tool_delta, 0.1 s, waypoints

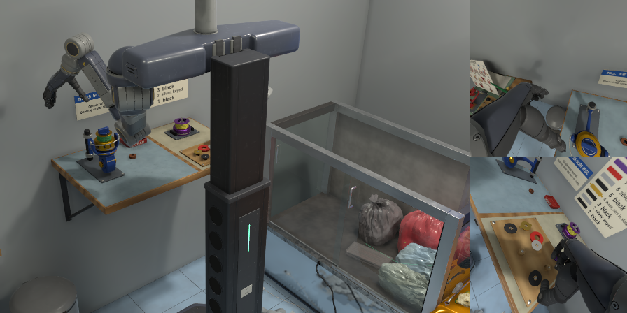R 4 939 1919, 0 100 0, -95 0 31, 30, tips 16 16 107, 16 78 107, 6 44 74, -10 40 66, -21 39 59. L -537 686 1654, 16 96 24, 98 -14 -11, 96, tips 15 12 123, 21 -106 124, 4 -106 125, -13 -107 122, -28 -104 102. Base. Camera 987, 1 47 88, 100 -2 0

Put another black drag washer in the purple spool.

R502491509500500499499t499501500i500500500m500500499r500501500l499501499 L500499500500500500500 B501500500
